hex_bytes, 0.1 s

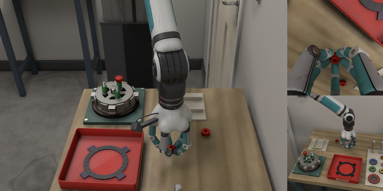R 42 659 657, 0 100 0, 39 0 92, 20, tips 0 -18 146, 17 -5 146, 11 14 146, -11 15 146, -17 -6 146. Base. Camera 1562, -3 59 80, 100 5 0

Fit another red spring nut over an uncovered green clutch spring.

80A8867EC80280078EF71800800800800800800800800800800800800800800800800800800
